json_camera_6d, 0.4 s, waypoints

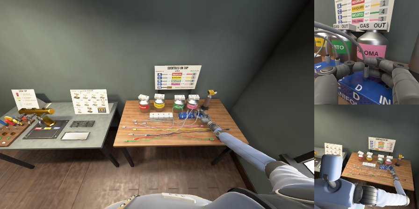R 448 77 1187, -44 -60 67, 90 -31 31, 4, tips 0 -16 158, 15 5 160, -15 15 161. Base. Camera 970, 0 -72 -70
{"arm": {"position": [0.448, 0.077, 1.187], "rotation": [-0.024, -0.739, -0.673, 0.897, -0.314, 0.312], "gripper": 0.004, "thumb": [0.000, -0.016, 0.158], "index": [0.015, 0.005, 0.160], "middle": [-0.015, 0.015, 0.161]}, "base": [0.000, 0.000, 0.000]}

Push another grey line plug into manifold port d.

{"arm": {"position": [0.449, 0.088, 1.199], "rotation": [-0.026, -0.739, -0.673, 0.897, -0.315, 0.311], "gripper": 0.000, "thumb": [0.000, 0.000, 0.149], "index": [0.015, -0.009, 0.151], "middle": [-0.015, -0.001, 0.152]}, "base": [0.000, 0.000, 0.000]}
